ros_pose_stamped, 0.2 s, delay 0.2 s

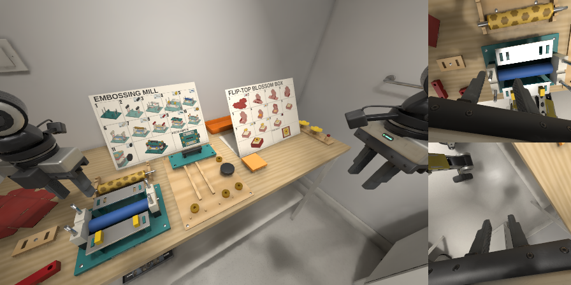R 332 -329 192, 0 0 -100, 100 0 0, 31. L 329 333 138, 1 0 -100, 8 -100 0, 51. Base. Head 0 37. Camera 127 0 442, 80 0 -61, 0 -100 0
right_pose: {position: {x: 0.3320, y: -0.3294, z: 0.1916}, orientation: {x: 0.709, y: 0.705, z: 0.002, w: 0.001}}
right_gripper: {position: 0.0306}
left_pose: {position: {x: 0.3288, y: 0.3330, z: 0.1383}, orientation: {x: 0.999, y: 0.040, z: 0.004, w: 0.001}}
left_gripper: {position: 0.0505}
base: {forward: 0.0000, left: 0.0000, turn_left: 0.000}
head: {pan: -0.001, tilt: 0.650}

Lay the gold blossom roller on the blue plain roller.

right_pose: {position: {x: 0.3320, y: -0.3295, z: 0.1918}, orientation: {x: 0.709, y: 0.705, z: 0.002, w: 0.001}}
left_pose: {position: {x: 0.3586, y: 0.3308, z: 0.1301}, orientation: {x: 0.994, y: -0.105, z: 0.003, w: 0.000}}
head: {pan: -0.004, tilt: 0.651}
